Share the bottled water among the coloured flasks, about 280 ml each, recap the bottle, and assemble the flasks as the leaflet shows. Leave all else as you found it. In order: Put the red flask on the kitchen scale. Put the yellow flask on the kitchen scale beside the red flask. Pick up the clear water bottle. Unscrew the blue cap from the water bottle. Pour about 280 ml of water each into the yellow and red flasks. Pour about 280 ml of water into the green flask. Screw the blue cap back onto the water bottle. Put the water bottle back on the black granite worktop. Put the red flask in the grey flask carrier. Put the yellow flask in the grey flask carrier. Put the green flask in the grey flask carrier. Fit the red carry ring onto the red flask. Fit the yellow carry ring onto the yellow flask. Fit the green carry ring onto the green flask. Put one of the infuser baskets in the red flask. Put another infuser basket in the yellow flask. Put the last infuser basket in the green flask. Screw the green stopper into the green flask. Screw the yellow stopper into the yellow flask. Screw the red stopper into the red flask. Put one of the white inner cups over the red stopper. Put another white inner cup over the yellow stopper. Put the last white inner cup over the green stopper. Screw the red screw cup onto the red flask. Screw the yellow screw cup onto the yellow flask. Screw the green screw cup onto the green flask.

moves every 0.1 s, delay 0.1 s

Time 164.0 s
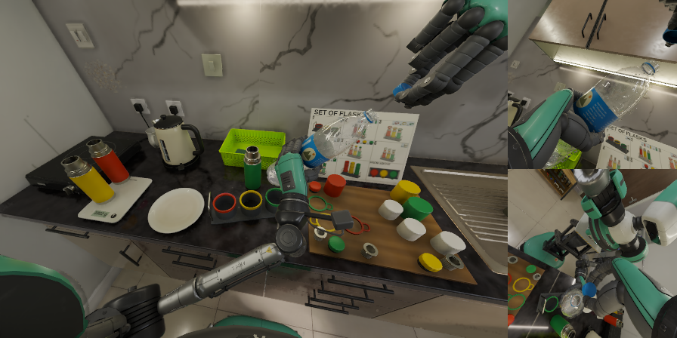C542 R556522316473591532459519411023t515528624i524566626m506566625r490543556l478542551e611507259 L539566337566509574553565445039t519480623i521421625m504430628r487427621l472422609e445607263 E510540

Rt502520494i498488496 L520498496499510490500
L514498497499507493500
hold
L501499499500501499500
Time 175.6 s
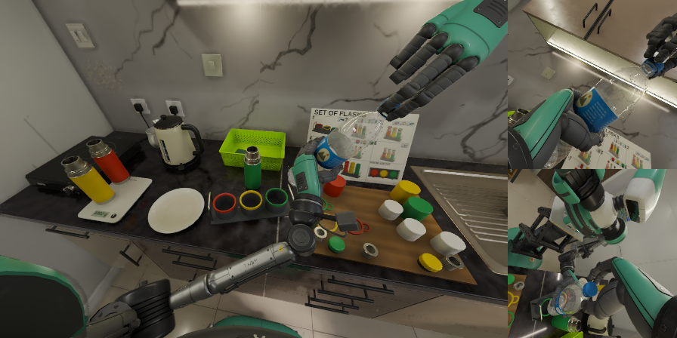C542 R557529320465590527434496425038t515520624i524573625m506573625r490540566l479539559e616517258 L547565335576500565554557438038t519479623i520422624m503430628r487427621l472423609e448606264 E510540

R499499499502502499500t500502500i500498500m500499500
R498499498503503499500t500505500i500495500m500495500
Rt500505500i500495500
R499499499501501500500t500505500i500495500m501495500
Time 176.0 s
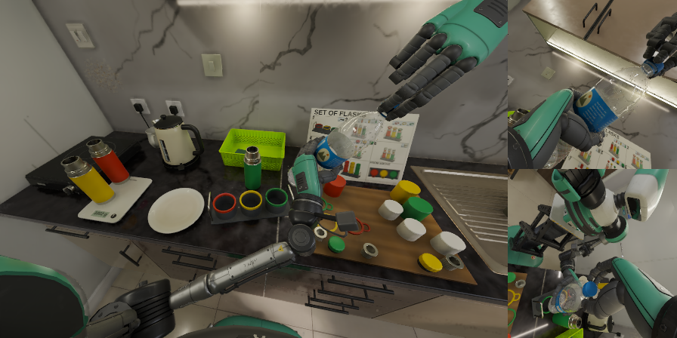C542 R557529320466589530432499427033t515523624i524570625m506571625r490540566l479539559e617517256 L547565335576500565554557438038t519479623i520422624m503430628r487427621l472423609e448606264 E510540

Rt500504500i500495500m501495500
Rt500504500m500496500
Rt500506499i499496499m500497499
R500500499499503501500t502522493i498490497m499491496r500500497l500500498
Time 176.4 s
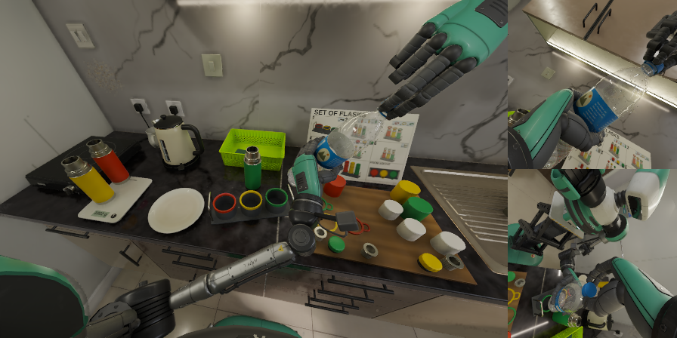C542 R557529320467589531431499427026t515526625i524566626m506567626r490540566l479539559e617517256 L547565335576500565554557438038t519479623i520422624m503430628r487427621l472423609e448606264 E510540

R500500499493519507500t504535486i497483494m499484493e509504485
R500500499486537513500t504532487i498484495m499485494l501500497
R501500499483546516500t504530488i498483494m500484493r500500497l501501497
R501499499482548517500t504528489i498484495m500485494e518516457
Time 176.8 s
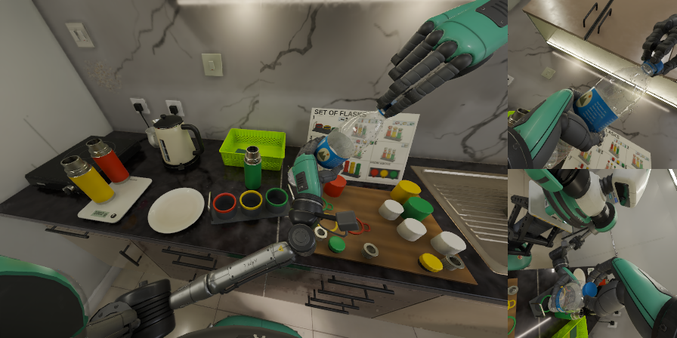C542 R557529320467589530411482457022t515529624i524566625m506566625r490540563l479539557e623520245 L547565335576500565554557437038t519479623i520422624m503430628r487427621l472423609e448606264 E510540

R500499499482549517500t503521494i498488497m500489496r500500497l500500498
R499500499482548516500t502515496i498492498m499492498r500500497l500500498
R499500499483547516500t502509498i498494499m500495499l500500498
R499500500484545515500t502509498i499495499r500501497l500501498
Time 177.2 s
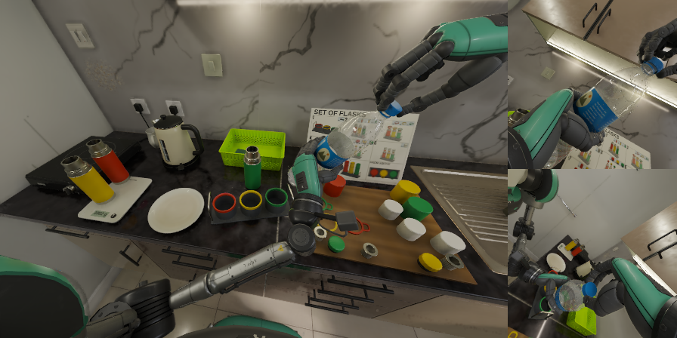C542 R557529320467590530414459530023t514528624i524565626m506566625r490540560l479540554e627527228 L547565335576500565553557438038t519479623i520422624m503430628r487427621l472423609e448606264 E510540

R499499500485543515500t502508498l500501498
R499499500486541514500t502510498
R499500500486540514500t502512497i498493498m499494498r499501498l500501499
R499500500485540514500t502514497m499493498l500501499
